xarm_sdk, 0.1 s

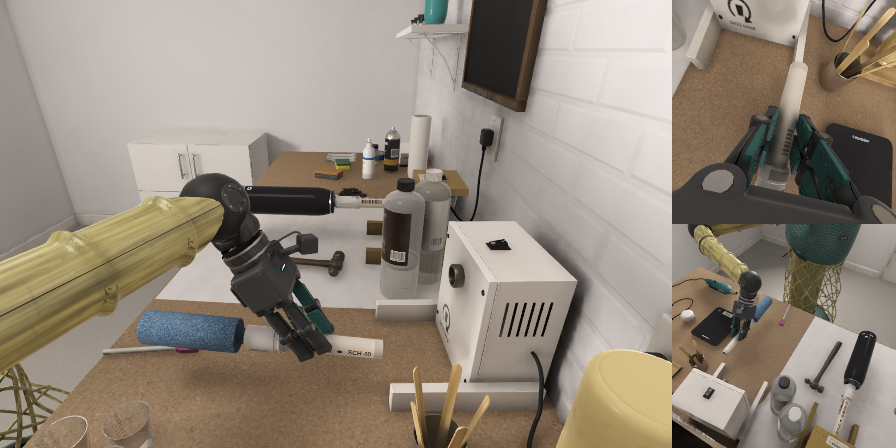R 587 -655 125, 36 -36 -86, -70 -71 0, 25. Camera 346 -1000 504, 58 70 -43, 77 -64 -1
arm.set_servo_cartesian([586.5, -655.2, 125.3, 179.7, -30.5, -44.7])
arm.set_gripper_position(192)

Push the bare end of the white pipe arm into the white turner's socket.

arm.set_servo_cartesian([587.2, -655.1, 145.4, 179.7, -30.3, -44.7])
arm.set_gripper_position(0)
